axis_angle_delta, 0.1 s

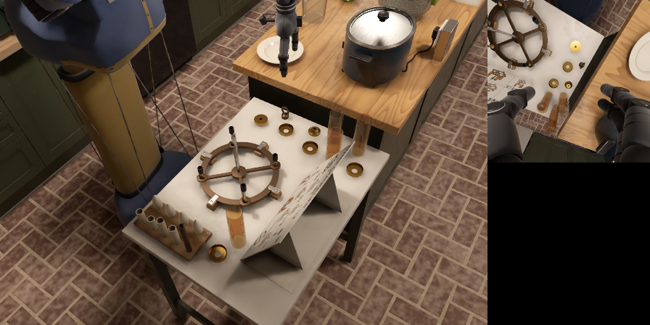R 694 116 352, 4 1 -100, -26 97 0, 118, tips 0 -73 177, 15 67 178, -15 67 178. Base. Camera 1180 -1000 1255, -34 54 -77, 88 46 -7

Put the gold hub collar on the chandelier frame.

position: 1.8 -1.3 -6.1; rotation: 0.09 -0.17 0.98 7.6; gripper: 10.1; thumb: 0.0 0.7 0.0; index: 0.0 -1.2 0.0; middle: 0.0 -1.2 0.0
base: 0.0 0.0 0.0
